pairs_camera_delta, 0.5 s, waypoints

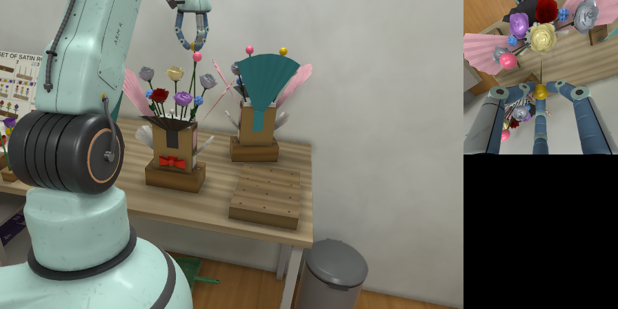R -108 -317 987, -4 89 45, -43 -42 80, 21, tips 0 -18 146, 16 9 146, -16 9 146. Base. Camera 570, 7 -88 -47

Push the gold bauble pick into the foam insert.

position x=-84 y=-23 z=-55 rotation rx=-6.3 ry=+17.2 rz=+0.5 grip=-15 thumb thumb_x=+0 thumb_y=+11 thumb_z=-5 index index_x=-16 index_y=-9 index_z=-9 middle middle_x=+16 middle_y=-9 middle_z=-9
